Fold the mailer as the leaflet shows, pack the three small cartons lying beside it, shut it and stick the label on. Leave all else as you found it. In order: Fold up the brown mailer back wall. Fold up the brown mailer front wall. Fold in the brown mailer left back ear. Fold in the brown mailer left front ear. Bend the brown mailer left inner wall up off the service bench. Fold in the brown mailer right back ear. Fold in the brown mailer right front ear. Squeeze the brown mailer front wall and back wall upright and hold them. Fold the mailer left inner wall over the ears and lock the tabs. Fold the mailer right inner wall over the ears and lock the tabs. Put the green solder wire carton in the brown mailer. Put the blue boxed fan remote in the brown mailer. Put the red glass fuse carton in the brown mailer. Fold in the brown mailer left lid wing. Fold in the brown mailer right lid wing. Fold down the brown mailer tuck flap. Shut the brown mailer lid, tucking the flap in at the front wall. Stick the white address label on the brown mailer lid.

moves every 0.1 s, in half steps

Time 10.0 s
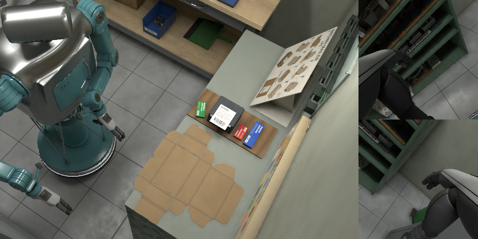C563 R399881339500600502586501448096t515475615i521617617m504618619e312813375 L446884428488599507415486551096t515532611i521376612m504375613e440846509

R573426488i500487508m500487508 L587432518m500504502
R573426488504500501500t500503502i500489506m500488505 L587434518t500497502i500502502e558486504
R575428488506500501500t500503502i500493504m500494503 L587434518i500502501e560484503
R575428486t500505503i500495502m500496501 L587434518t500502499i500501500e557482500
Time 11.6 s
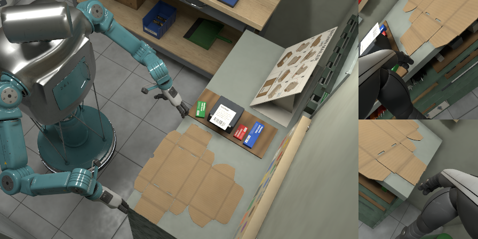C563 R467830329498598518585511449096t515490624i521604625m504604625e379812341 L518833433488599510415485551096t515528614i521379614m504378615e484824499

R601478483506502499500 L581476434
R600478481506502499500 L583476430504500497500
R600480481506500499500 L585476429e533428437
R600480481506500499500 L583478430502502498500e537412446
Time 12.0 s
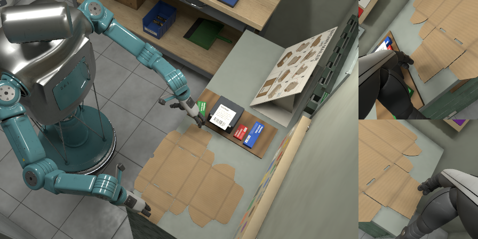C563 R488826325497597523585515450096t515489624i521603625m504604625e401804344 L536828419488598513415483551096t515528614i521379614m504378615e491811485

R593486485504502499500 L576486437501502496500e528412452
R581494485502502498500 L567494445501500496500e511424447
R559512489502500498500 L551510458
R539528491 L537524469
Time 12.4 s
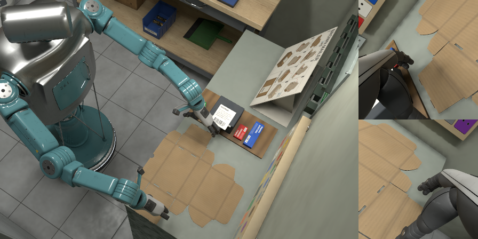C563 R503826323497597526585516450096t515489624i521603625m504604625e418791351 L548828409489598514415483551096t515528614i521379614m504378615e495794474

R521526494 L521524484
R509512496500502498500 L507512495
R502502500
hold
